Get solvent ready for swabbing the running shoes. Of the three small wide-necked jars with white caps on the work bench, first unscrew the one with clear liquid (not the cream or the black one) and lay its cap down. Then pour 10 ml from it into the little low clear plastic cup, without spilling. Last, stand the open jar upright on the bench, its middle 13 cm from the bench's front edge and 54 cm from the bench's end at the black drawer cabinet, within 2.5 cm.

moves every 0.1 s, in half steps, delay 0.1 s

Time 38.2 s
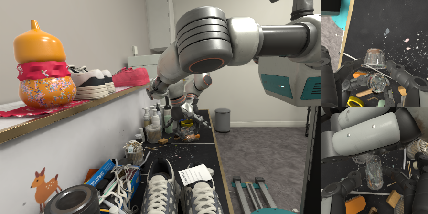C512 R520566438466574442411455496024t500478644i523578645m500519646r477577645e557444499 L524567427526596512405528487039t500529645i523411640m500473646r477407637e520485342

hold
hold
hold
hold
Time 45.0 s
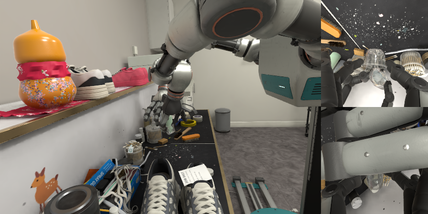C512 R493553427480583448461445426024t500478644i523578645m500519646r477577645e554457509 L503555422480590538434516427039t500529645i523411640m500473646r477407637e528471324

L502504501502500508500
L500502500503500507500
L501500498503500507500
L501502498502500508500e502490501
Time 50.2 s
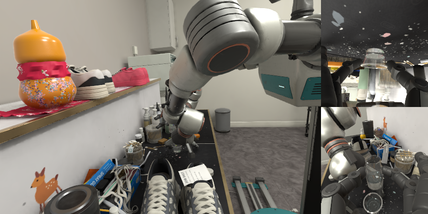C512 R507556434453518414412500548024t500478644i523578645m500519646r477577645e572508551 L510581431482570569403500475044t500532645i523411640m500470647r477407637e524485329

Lt500507500i500492494m500493500r500494496
Li500489492r500495496
Li500490492r500495496
Li500493494r500494495
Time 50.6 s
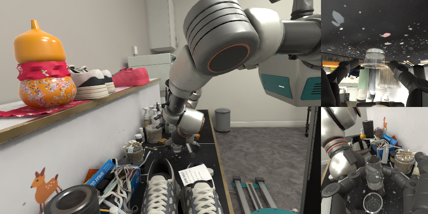C512 R507556434453518414412500548024t500478644i523578645m500519646r477577645e572508551 L510581431482570569403500475056t500537645i523401633m500464647r477402634e524485329

hold
L500498500i500497498r500497497
L500490496r500498498
R500500500500502500500 L504480490i500496496
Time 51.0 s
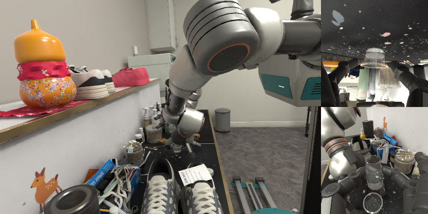C512 R507556434453518413412500548024t500478644i523578645m500519646r477577645e572508551 L510580431482570569403500475057t500538645i523400632m500463647r477400631e524484329

R502502497500504500500 L510468480r500497497
R507502493499508502500 L515456467496502500500e512432491
R510506487499516502500 L525452452490502496500e518408494
R512510484500522500500e469476470 L532454444488500497500e525404494
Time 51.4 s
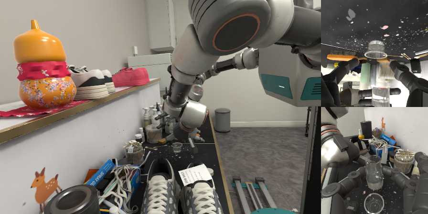C512 R508557432447517417416500554024t500478644i523578645m500519646r477577645e570506549 L514572424483572567403500475057t500538645i523398629m500463647r477400631e527471326

R513512482500524500500e469482467 L532466447488500497500e525418494
R512510484500522500500 L528478454488500497500e522452483
R509510485500520500500 L525482459490500496500e526492450
R511512481500522500500 L530478455489500495500e535506432
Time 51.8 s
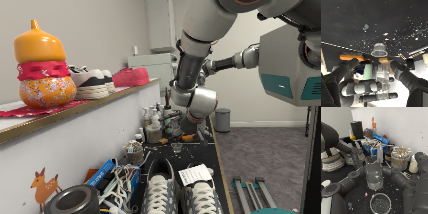C512 R511559429434517427426500567024t500478644i523578645m500519646r477577645e564504542 L520566413484578561403500475057t500538645i523397629m500463647r477400631e533462319

R516514477500528500500 L538472441486500496500e547510416
R518514474500532500500 L544470436484502495500e556520408
R519516472500534500500 L541470441486502496500e558528413
R519518472500536500500 L532478452489500495500e549528431
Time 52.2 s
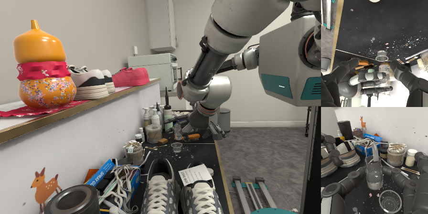C512 R514563424419517444443500582024t500478644i523578645m500519646r477577645e559513532 L529559400487584552403500476057t500538645i523397629m500463647r477400631e544466300

R517516473499536502500 L520486468492500498500e533520457
R517516473499536502500 L510494483494500499500e517512475
R518516474499536502500 L504498493
R518520474499534502500
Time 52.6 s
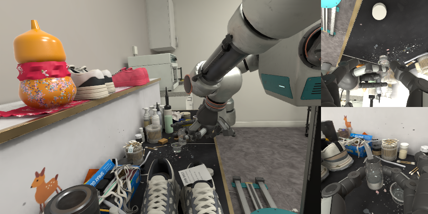C512 R518566419407516468467500594024t500478644i523578645m500519646r477577645e557527516 L532557395488587548403500475057t500538645i523397629m500463647r477400631e549469294

R515526476499530502500e521578438
R510534483500522500500e535580458
R508540491500514500500e541572478
R504540493499508502500e536554487
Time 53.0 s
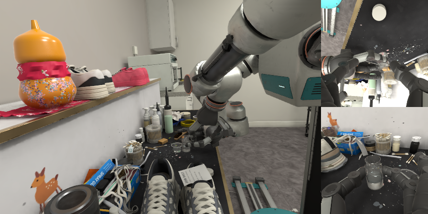C512 R520573415403516484484500599024t500478644i523578645m500519646r477577645e564543506 L532557395488587548403500475057t500538645i523397629m500463647r477400631e549469294

R502536497
R500532500
R497518501
R499508502
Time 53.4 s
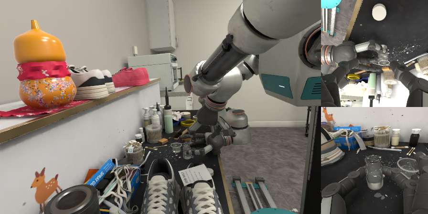C512 R520580415402515486486500599024t500478644i523578645m500519646r477578645e567548505 L532557395488587548403500475057t500538645i523397629m500463647r477400631e549469294

hold
hold
hold
Rt500528487m500458475
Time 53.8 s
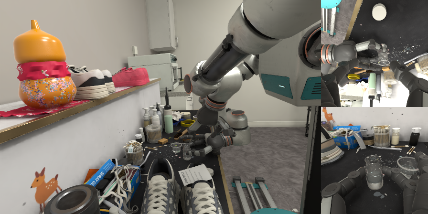C512 R520580415402515486485500599024t500478644i523578645m500519646r477578645e568548505 L532557395488587548403500475057t500538645i523397629m500463647r477400631e549469294

Rt500513496m500479492
Rt500499500m500500501
Rm500501500
Rt500498500m500501499
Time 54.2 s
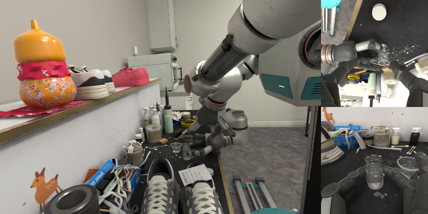C512 R520580415402515486485500599028t500476644i523578645m500522647r477578645e567548505 L532557395488587548403500475057t500538645i523397629m500463647r477400631e549469294

Rt500498500m500501499
Rt500496500m500502499
Rt500489501i500512494m500511500r500512494
Rt500490501i500514492m500510500r500514492
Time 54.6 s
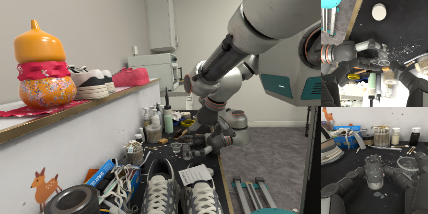C512 R520580415402515486485500599035t500472644i523580644m500525646r477580644e567548505 L532557395488587548403500475057t500538645i523397629m500463647r477400631e549469294

Rt500494501i500517489m500507500r500514492
Ri500514489r500513491
Ri500511492r500510493
Rr500509493
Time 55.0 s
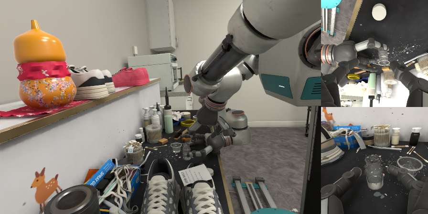C512 R520580415402515486485500599048t500466645i523599632m500532646r477597634e567548505 L532557395488587548403500475057t500538645i523397629m500463647r477400631e549469294

R504492500i500504497
R511482502e506506509
R521464504e515514514
R533446504i500501499e518516516
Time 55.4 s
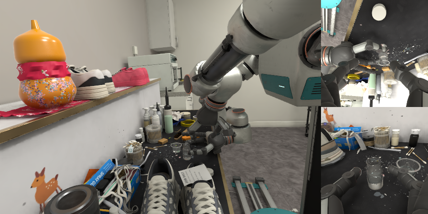C512 R523575415402515485485500599048t500466645i523602630m500532646r477602630e569550507 L532557395488587548403500475057t500538645i523397629m500463647r477400631e549469294

R541438506500500500500e527524517
R550436507e538536514
R551438508e547544508
R551442508e550546502
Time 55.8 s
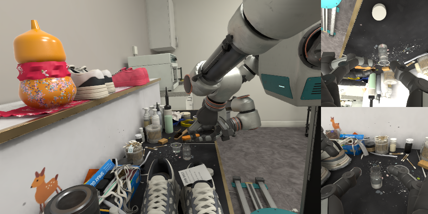C512 R533562417402516485485500599048t500466645i523601630m500532646r477602630e577557510 L532557395488587548403500475057t500538645i523397629m500463647r477400631e549469294

R542454507e543538498
R527470505e531526495
R513484501e516514496
R505494499 Lr500499500
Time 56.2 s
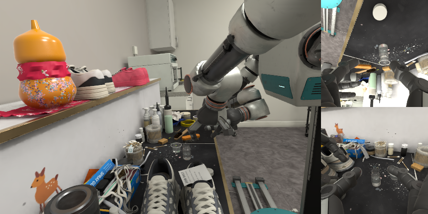C512 R539555418402516486485499599048t500467645i523601630m500532646r477602630e583562509 L532557395488587549403500476057t500538645i523397629m500463647r477395627e549469293

hold
hold
Lr500505504
Lr500506506
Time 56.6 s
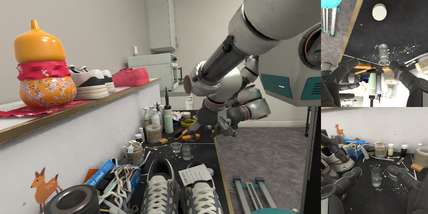C512 R540554418402515486485500599047t500467645i523601630m500532646r477602630e583562509 L532557395488587548403500476057t500538645i523397629m500463647r477393625e549469294

Lr500507506
Lr500507506
Lr500505505
hold
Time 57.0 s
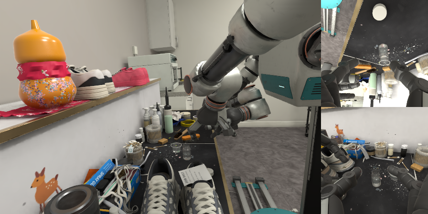C512 R539554418402515486485500599047t500467645i523601630m500532646r477602630e583562509 L532557395488587549403500476057t500538645i523397629m500463647r477394626e549469293

Lr500505505
Rt500498499 Lr500508507
Lr500509508
Lr500510509
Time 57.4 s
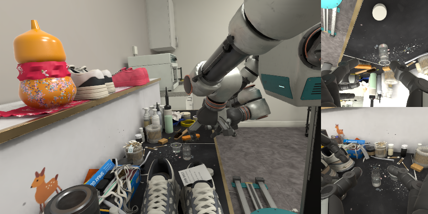C512 R539554418402515486485500599047t500467645i523601630m500532646r477602630e583562509 L532557395488587549403500476057t500538645i523397629m500463647r477394626e549469293

Rt500498500
Lr500511509
hold
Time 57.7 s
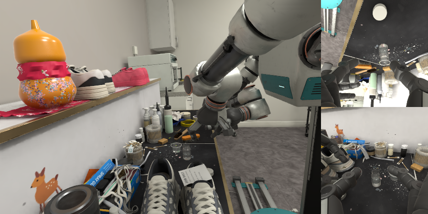C512 R539554418402515486485500599048t500466644i523601630m500532646r477602630e583562509 L532557395489587549403500477057t500538645i523397629m500463647r477395627e550469293

Lr500511509
Lr500511509
hold
Lr500511510
Lr500512510
Rt500498501
R504498498 Lr500511509
Lr500512509
Lr500512509
hold
Lr500512510
Lr500513510
Rt500498499 Lr500512510
hold
hold
hold
hold
Rt500498500 Lr500512509
hold
hold
Lr500513510
hold
hold
hold
hold
Lr500513511
Lr500514511
Lr500514511
Lr500512509
Lr500512510
Lr500513510
hold
Lr500516512
Rt500497500 Lr500511508
hold
Lr500509506
Lr500509506
Lr500508505
Rt500496500 Lr500508505
Lr500508504
Lr500507504
Lr500508504
Lr500510506
Lr500506504
hold
Lr500505504
hold
hold
hold
hold
Lr500507506
hold
hold
Lr500508508
Lr500509508
Rt500499499 Lr500512510
Lr500513511
Rt500499500 Lr500515512
Rt500498500 Lr500515511
Lr500514510
Lr500508506
hold
Lr500506504
Rt500496500 Lr500506503
Lr500506503
Lr500507504
Lr500509506
Lr500505504
hold
hold
Lr500506505
hold
Lr500507506
Rt500497501
hold
Lr500508507
Rt500499500 Lr500509508
hold
Lr500512510
Rt500500499 Lr500512510
Lr500512510
Lr500512510
hold
hold
Lr500511509
hold
Lr500510508
Lr500511509
hold
Lr500510508
Lr500509507
Rt500497500
Lr500510508
Lr500511508
hold
hold
Lr500512509
hold
Rt500497500
Lr500513510
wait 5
Rt500496500 Lr500513510
hold
Lr500512510
hold
Rt500497500 Lr500511509
Lr500510509
hold
Rt500498500 Lr500510508
Lr500509507
Lr500509507
Lr500509507
hold
hold
hold
hold
Lr500507505
hold
Lr500506504
Lr500506504
Lr500506504
Lr500505503
Lr500505502
Lr500503502
Lr500503501
Lr500505503
Lr500504502
Lr500502501
hold
hold
Lr500501501
Rt500498499
Lr500502502
done
